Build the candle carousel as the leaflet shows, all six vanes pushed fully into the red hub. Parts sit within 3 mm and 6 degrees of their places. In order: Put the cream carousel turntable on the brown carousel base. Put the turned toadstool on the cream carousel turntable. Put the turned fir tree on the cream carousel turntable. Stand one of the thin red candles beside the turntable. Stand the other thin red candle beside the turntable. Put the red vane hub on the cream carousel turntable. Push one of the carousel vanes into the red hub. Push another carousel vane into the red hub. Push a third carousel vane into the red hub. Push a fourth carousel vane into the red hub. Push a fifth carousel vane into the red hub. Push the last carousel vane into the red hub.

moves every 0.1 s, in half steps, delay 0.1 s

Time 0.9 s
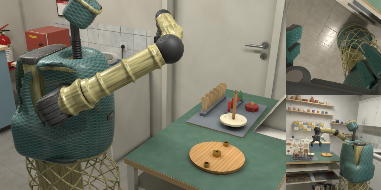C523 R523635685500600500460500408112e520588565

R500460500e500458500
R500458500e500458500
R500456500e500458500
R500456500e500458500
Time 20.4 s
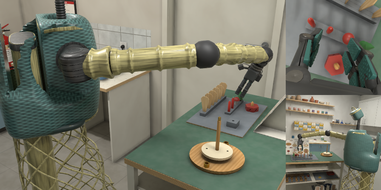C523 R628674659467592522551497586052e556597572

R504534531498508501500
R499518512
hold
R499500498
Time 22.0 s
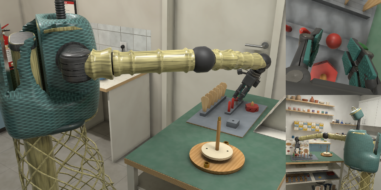C523 R628685670465590524558501582052e556606584

R487526509
R490518507500500500475
R496512504
hold
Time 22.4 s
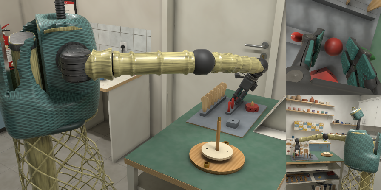C523 R626691671464590524558501582036e556609585

R498502501
hold
hold
R496474497499498498490
R494444492500494496500
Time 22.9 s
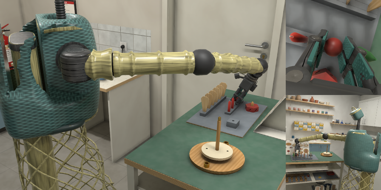C523 R626691671465590524558501582033e556609585

R487424478505482491500
R480424463506472486500
R472424449506460481500
R468422440507450479500
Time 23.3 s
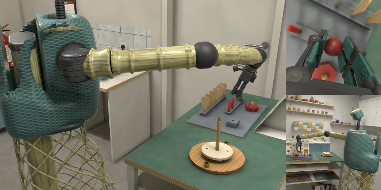C523 R623676665469593521544494590032e556598574

R464426435507444479500
R460432433505444479500
R458442429505442478500
R459448426503442479500
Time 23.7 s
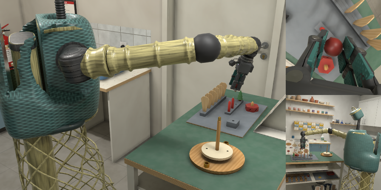C523 R615661652478596516504485599032e553585554

R458454425500442482500
R458458425498442483500
R457466421497440481500e468488413
R455472418496440482500e462490409
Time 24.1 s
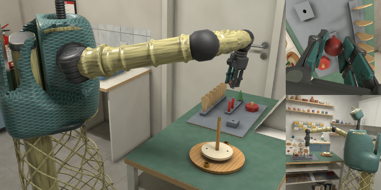C523 R606652635488599509460487591032e547578534

R454480416495442485500e459490413
R451486415493442486500e458496416
R450492413491442487500
R451496410489440487500
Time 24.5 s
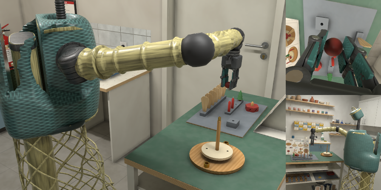C523 R596648617499600503424497565032e538576515

R451500410488440488500
R449502411488440488500
R449506411486442489500
R449510411482442491500
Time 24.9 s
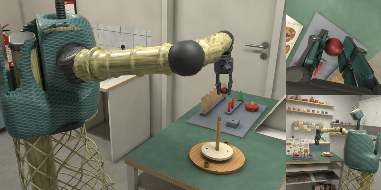C523 R587648600508600497405508531032e527578496

R453514414480442492500
R454520416481442494500
R454526416479444495500
R452532417477444494500
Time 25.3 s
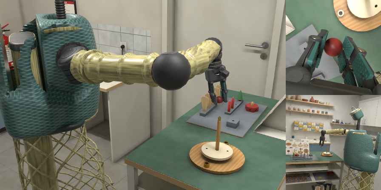C523 R577650582517598491402516488032e514583480

R454538420477444494500e431550438
R456544424476444496500e431556442
R457552423474444497500
R459558426472446498500
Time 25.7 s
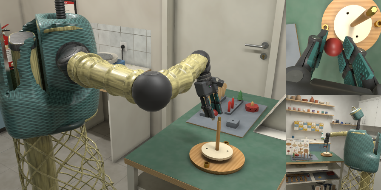C523 R567658564527595484417515446032e499593466

R460566433474452497500
R465568444477458498500
R478562464484472499500
R489550483491488500500
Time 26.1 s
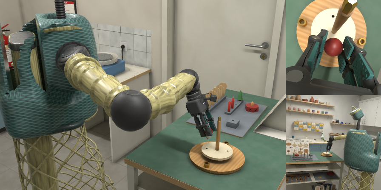C523 R560672550536591479443503418032e484603457

R497528495496496502500
hold
hold
hold
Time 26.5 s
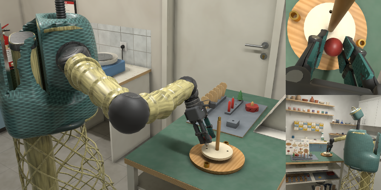C523 R558679547537590477448500415032e482605456

hold
hold
R499500503
R500500504
